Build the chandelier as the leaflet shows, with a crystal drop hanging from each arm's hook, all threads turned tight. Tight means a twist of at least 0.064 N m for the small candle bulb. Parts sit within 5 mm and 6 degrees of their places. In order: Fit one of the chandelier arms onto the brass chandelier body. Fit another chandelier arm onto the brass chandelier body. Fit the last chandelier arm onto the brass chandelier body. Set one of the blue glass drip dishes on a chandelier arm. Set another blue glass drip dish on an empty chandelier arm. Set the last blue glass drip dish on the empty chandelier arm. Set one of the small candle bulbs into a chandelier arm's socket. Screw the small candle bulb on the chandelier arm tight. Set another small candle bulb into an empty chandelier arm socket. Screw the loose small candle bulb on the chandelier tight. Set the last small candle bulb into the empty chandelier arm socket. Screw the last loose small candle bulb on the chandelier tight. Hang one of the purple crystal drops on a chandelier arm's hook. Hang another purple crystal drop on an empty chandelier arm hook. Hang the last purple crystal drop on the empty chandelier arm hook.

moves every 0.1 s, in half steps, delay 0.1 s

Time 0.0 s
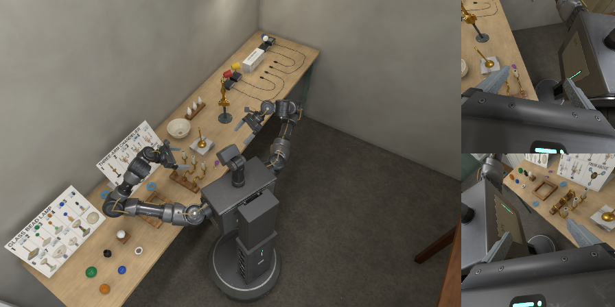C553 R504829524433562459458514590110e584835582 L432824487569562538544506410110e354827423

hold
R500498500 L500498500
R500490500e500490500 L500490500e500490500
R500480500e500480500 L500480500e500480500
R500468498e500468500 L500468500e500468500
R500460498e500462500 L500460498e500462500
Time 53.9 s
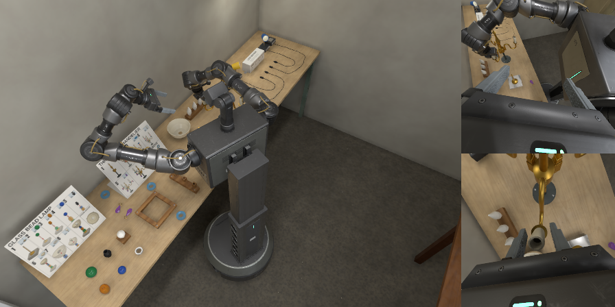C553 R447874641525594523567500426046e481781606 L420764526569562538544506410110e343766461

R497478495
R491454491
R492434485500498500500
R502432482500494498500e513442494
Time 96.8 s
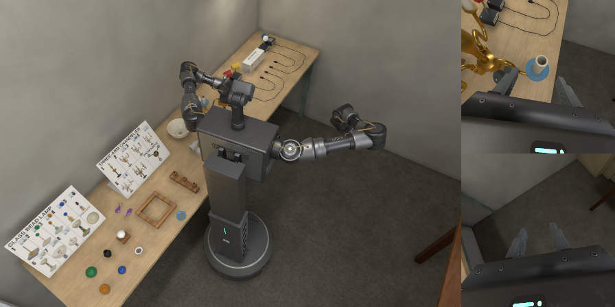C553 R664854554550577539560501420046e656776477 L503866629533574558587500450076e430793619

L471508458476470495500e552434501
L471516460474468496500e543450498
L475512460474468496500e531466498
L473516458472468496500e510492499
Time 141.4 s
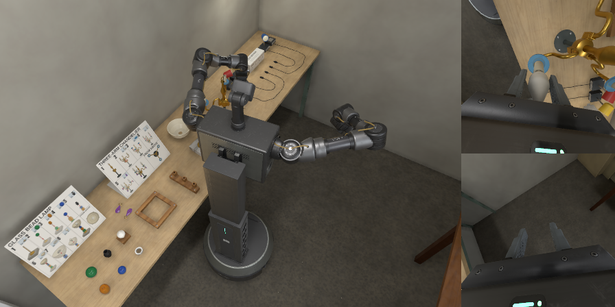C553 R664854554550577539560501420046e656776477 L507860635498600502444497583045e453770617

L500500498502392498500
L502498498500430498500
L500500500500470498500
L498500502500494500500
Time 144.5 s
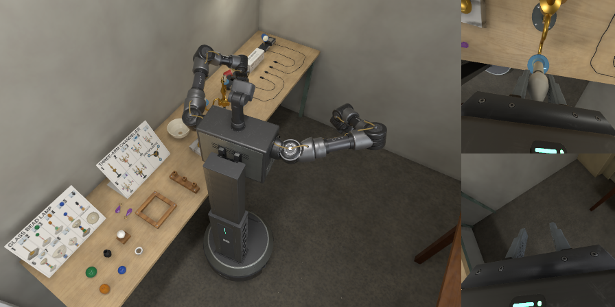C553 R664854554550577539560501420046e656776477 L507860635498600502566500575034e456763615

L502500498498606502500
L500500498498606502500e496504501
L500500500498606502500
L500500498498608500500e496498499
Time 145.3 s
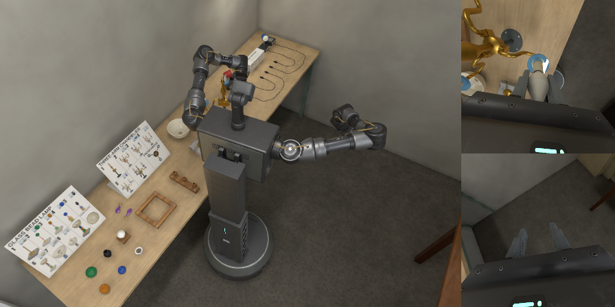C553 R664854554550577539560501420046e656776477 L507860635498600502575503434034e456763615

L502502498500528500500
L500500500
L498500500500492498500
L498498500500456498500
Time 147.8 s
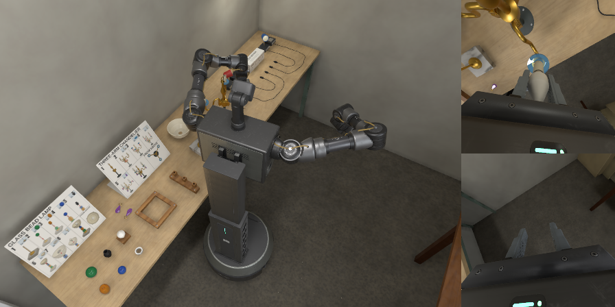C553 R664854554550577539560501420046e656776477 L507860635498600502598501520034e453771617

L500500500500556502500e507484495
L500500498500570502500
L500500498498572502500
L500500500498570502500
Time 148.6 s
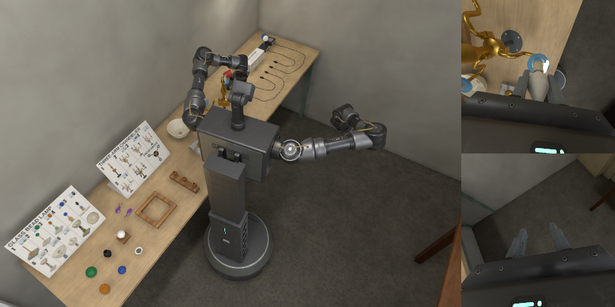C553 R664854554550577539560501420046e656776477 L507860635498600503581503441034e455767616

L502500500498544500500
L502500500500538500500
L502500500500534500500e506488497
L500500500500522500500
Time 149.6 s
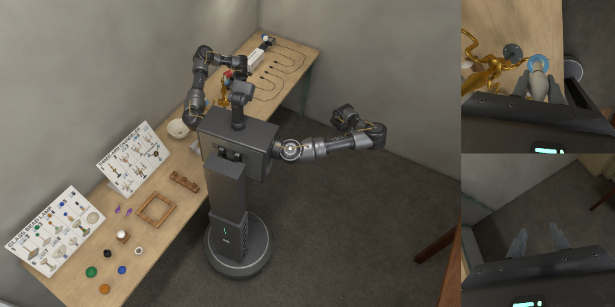C553 R664854554550577539560501420046e656776477 L507860635498600502554503416034e455764615

hold
hold
hold
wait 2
L500478498
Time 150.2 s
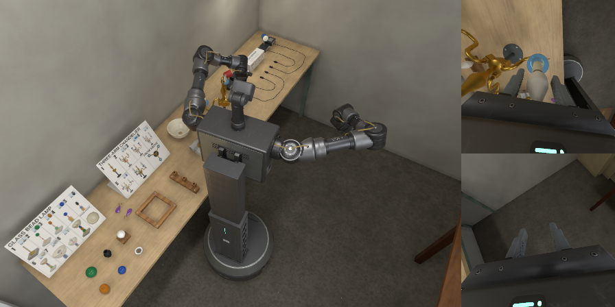C553 R664854554550577539560501420046e656776477 L507861635498600502554503416055e455764615

L498456498500502500500
L488442500503508494500
L471442504505516491500
L453448506506522483500
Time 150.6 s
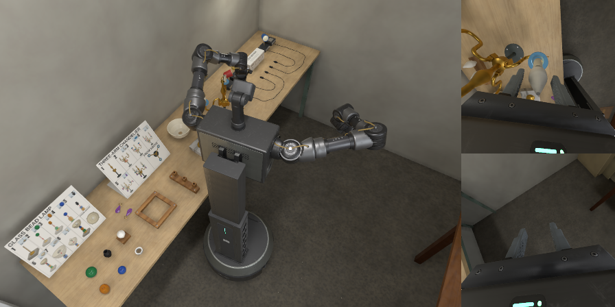C553 R664854554550577539560501420046e656776477 L507854635500600503552503415055e453760614

L439458504507526477500
L426468496508524471500
L421472485509522467500
L423474473506524471500
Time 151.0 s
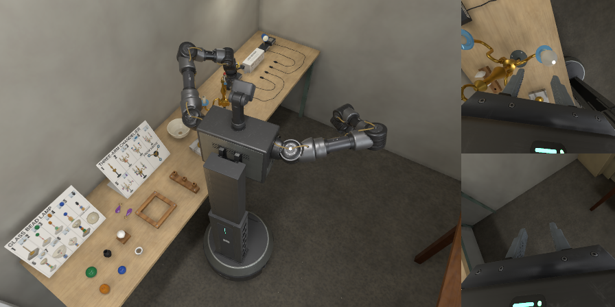C553 R664854554550577539560502420046e656776477 L496845636515599507538501408055e429757611

L426474466507528475500
L435468471507530479500e380522447
L444464480505528478500e398522446
L459464492500522482500
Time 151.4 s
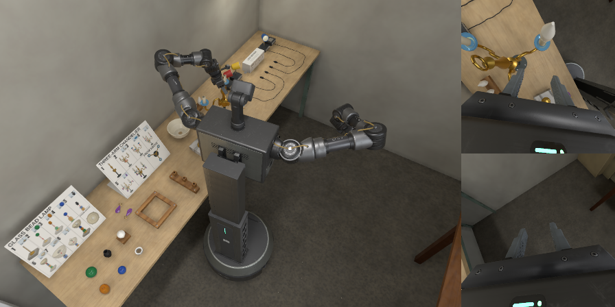C553 R664854554550577539560501420046e656776477 L480839630535593508521501402055e400762602

L470472498500514488500
L486484502499508494500
L496496501
L502500502500500500500
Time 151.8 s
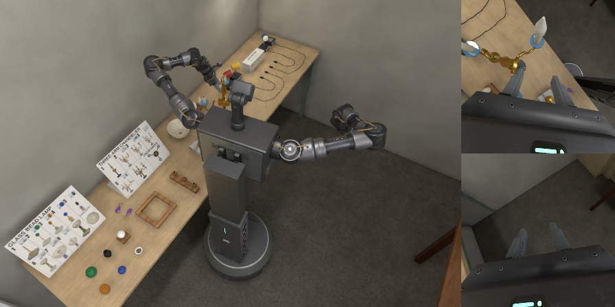C553 R664854554550577539560501420046e656776477 L474833629545589504509500400055e389765596

hold
hold
B500500496
B500500484
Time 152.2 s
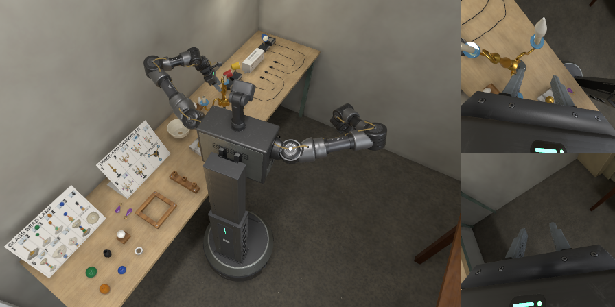C553 R664854554550577539560501420046e656776477 L474833630545589504509500400055e389765596

B500500466
R505502497 L504500499 B500500450
L508498497 B500500439
R505502493 L509498495 B500500434
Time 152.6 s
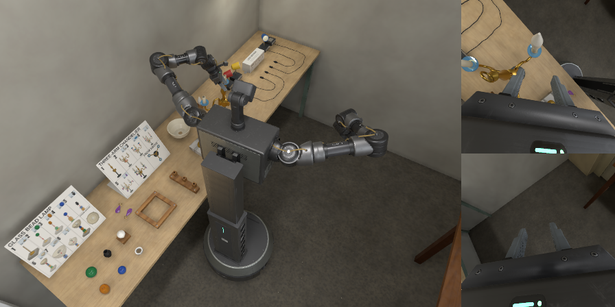C553 R669854539554577534553501415046e655776463 L487834631545589500500500400055e399765605

B500500434
B500500438
B500500449
R497498504 B500500462
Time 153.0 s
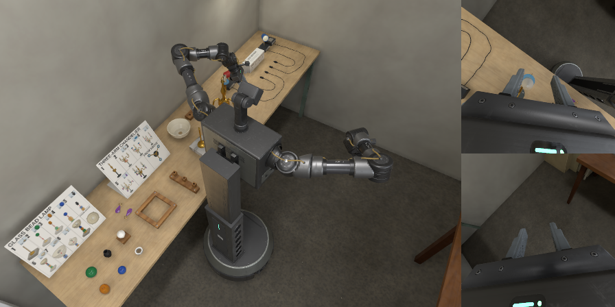C553 R678854503559577523535502406046e649776432 L517833630544590491481500402055e426765622

L495500503 B500500479
R499500504 B501500491
R497498506 L495500503 B505500489
B511500476
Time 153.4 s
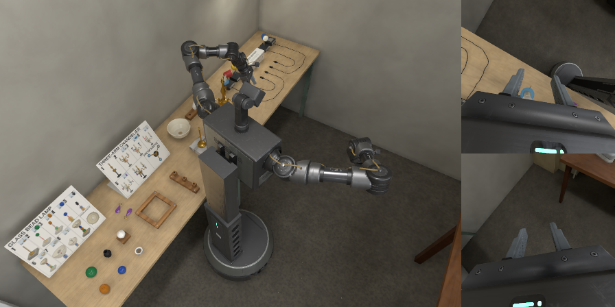C553 R679854490561577519528502404046e644776420 L528833628543589488473500404055e438765628

R502502500 L504502501 B517499462
R508506497 B522499450
B526499441
R506504497 B529498434
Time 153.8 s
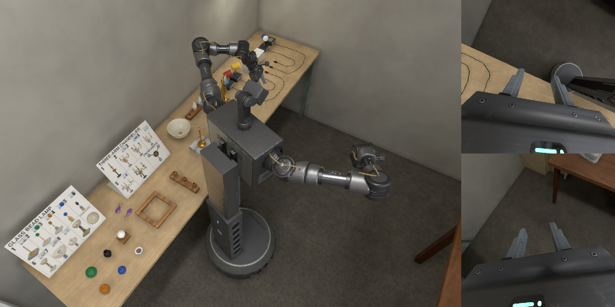C553 R683854476563577512518501402046e642776410 L547833629542589483463500407055e457765637

R501500496 L502498498 B531498426
B532498424
B532498426
B531498427
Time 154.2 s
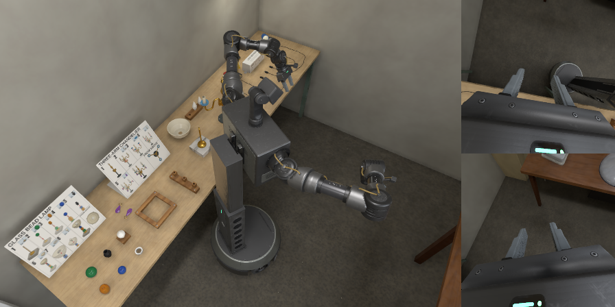C553 R688854440563577497494501400046e631776384 L594833621536589474442500418055e513765652

B530498430
B527498437
B523498447
R496498501 B518499459
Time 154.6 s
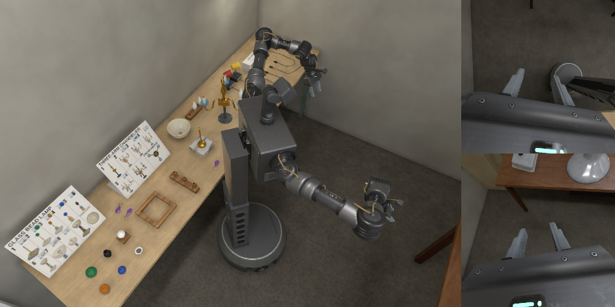C553 R687854413562577486476501403046e621776370 L626833608531589468428500430055e546765653

R495496503 L492498503 B513499472
B508499483
R497496506 L493500505 B503499495
L495500503 B502499504
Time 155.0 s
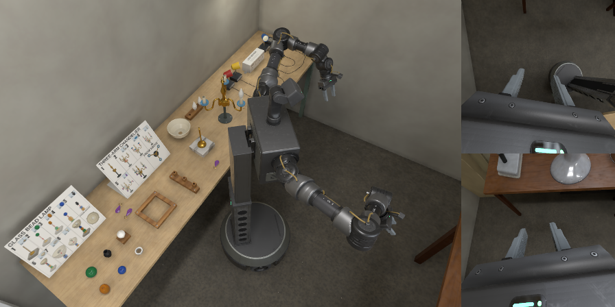C553 R684854399560577480467502406046e615776363 L642833599528590465422500437055e567765652

B504500510
B508500515
B511500521
R506502503 L504502503 B514500526
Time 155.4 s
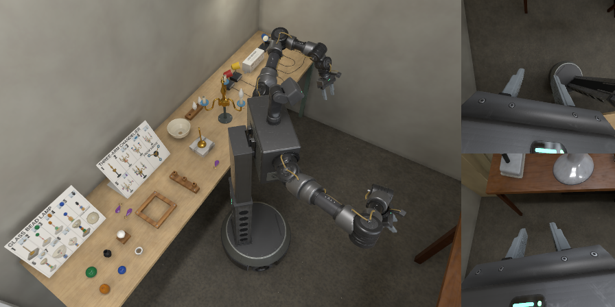C553 R688854405561577482469502405046e624776368 L640833603529589466424500435055e563765654

B517500532
R501500504 B520500537
B523500542
B525501547
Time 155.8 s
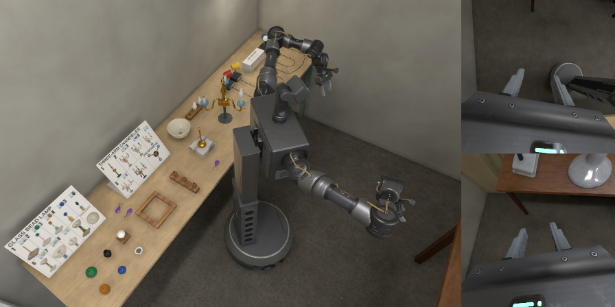C553 R702854419562577487477502403046e639776376 L638833613532589468429500429055e558765657

B528501553
R502500502 B530501557
B532502560
B535502566
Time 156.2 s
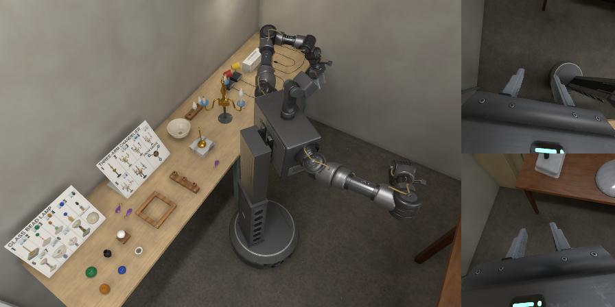C553 R723854447563577496491502400046e667776395 L632833630536589473440500420055e546765662

R499498504 L497500504 B537502568
B539503571
B539503574
B541503576
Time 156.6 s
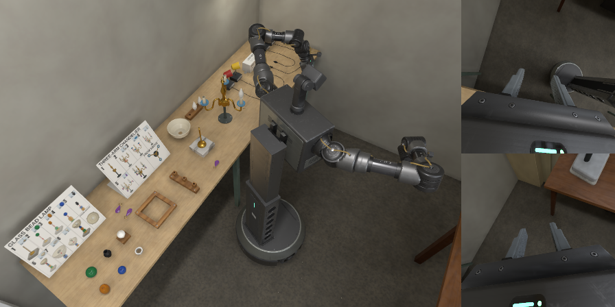C553 R748854496563577510514502401046e708776438 L618833654541589482460500408055e524765665

B544504579
B545504581
L497502504 B546504582
B547504583
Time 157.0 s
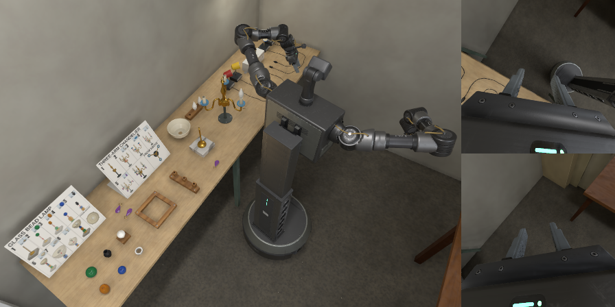C553 R759854544559577523534502406046e730776474 L600833672544589491479500402055e508765665

B547504585
R498498502 B548505585
B549505585
B549505585
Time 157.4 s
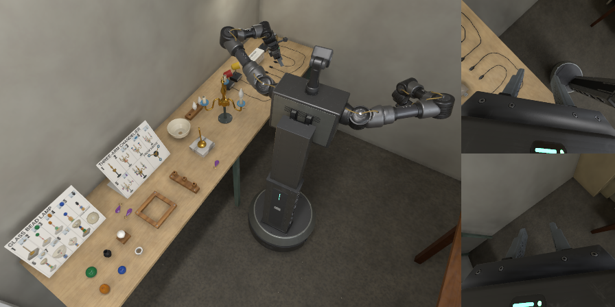C553 R760854607552577537557502418046e749776531 L573833689545589502505500400055e486765659

B548505584
B548505583
B548505583
B548505583
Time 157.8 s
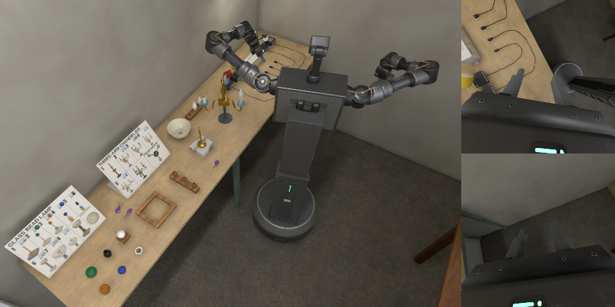C553 R744854669540577549576501435046e754776592 L542833700543589513531500405055e466765648

B546504581
B546504579
B545504580
B544504579
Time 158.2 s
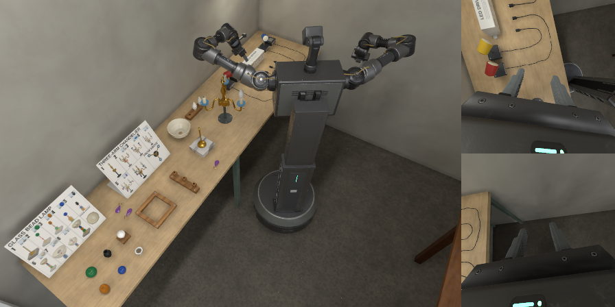C553 R710854728525577558591501459046e738776665 L507833701537589525556500417055e447765628

B542504575
B541504571
B539504567
B537503562
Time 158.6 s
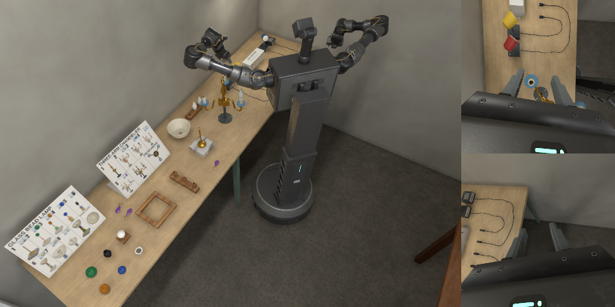C553 R674854765512577562598501479046e719776702 L482833696531589532572500431055e440765614

R503498496 L502498498 B535503559
B533503556
B531502551
B529502546
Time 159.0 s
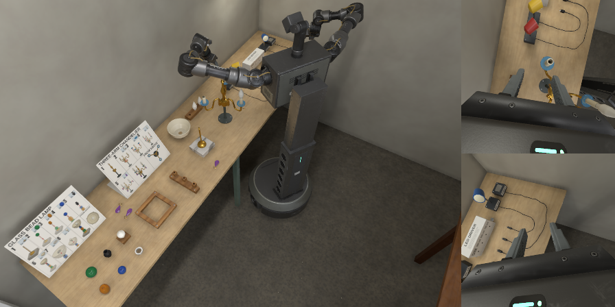C553 R635854791500577563600501499046e691776738 L459833686524589538585500447055e434765597

B526502542
R502500498 B524502538
B522501531
B519501527
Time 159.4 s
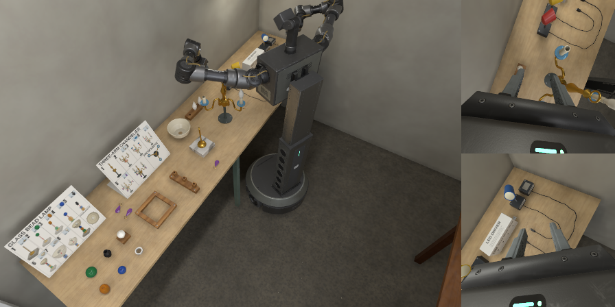C553 R598854807490577563599501515046e660776766 L442833675518589541592500461055e432765583

L504498501 B516501524
B513501521
R502498498 B510501516
R504498499 L502500500 B507501512
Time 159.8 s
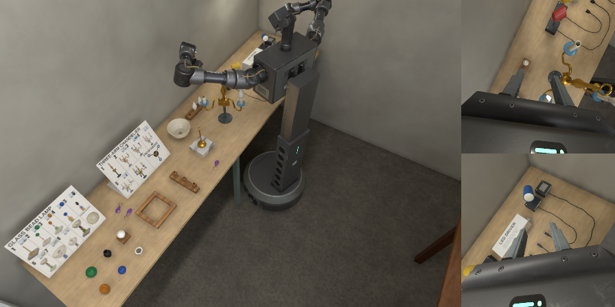C553 R582854813485577562598501522046e649776774 L436833670515589542594500467055e431765578

B504501509
B501501506
B500501514
B500501530
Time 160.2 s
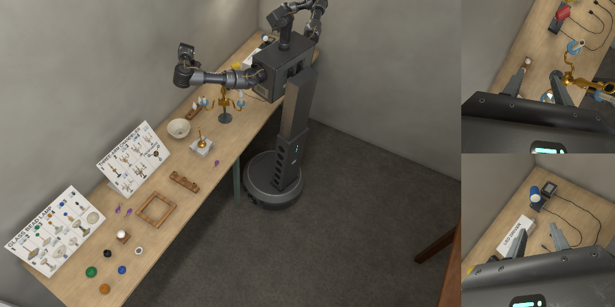C553 R577854814484577561597501524046e644776777 L433833668514589543595500469055e432765576

R496498497 L499500496 B500501542
R491498495 B500501541
R493498495 B500501528
hold
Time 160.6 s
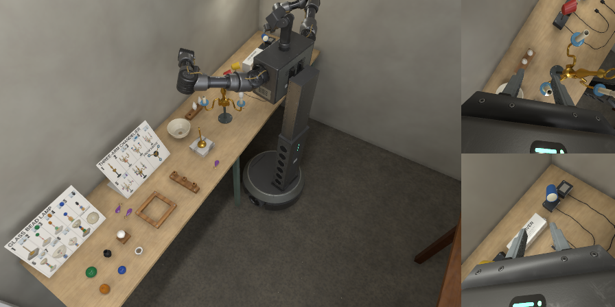C553 R559854813478577559594502534046e630776783 L431833654509589544598500479055e437765562

R509502505
L509496509
hold
hold
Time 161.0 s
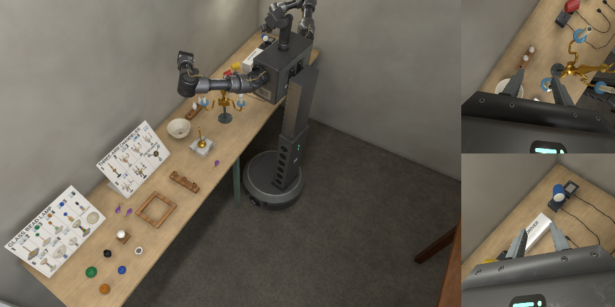C553 R556854813477577559594501535046e627776784 L430833651509589544598500481055e439765560

hold
hold
hold
hold
